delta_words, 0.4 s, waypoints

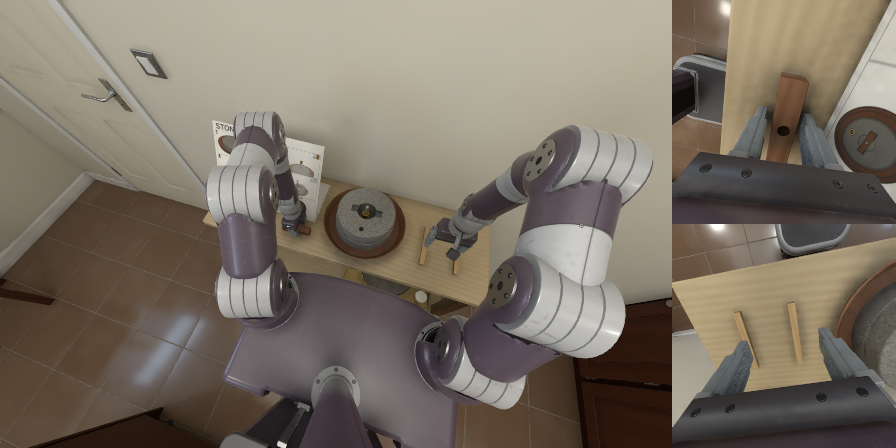R 331 707 294, 0 100 0, -96 0 29, 83. L -152 847 425, 0 100 -1, 21 1 98, 42. Base. Head 17 62. Camera 864, 0 89 46, 100 0 0

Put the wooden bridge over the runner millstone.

R right 1 up 1 near 1 tipaway 0 L near 1 tipaway 0 close 40 B500500500
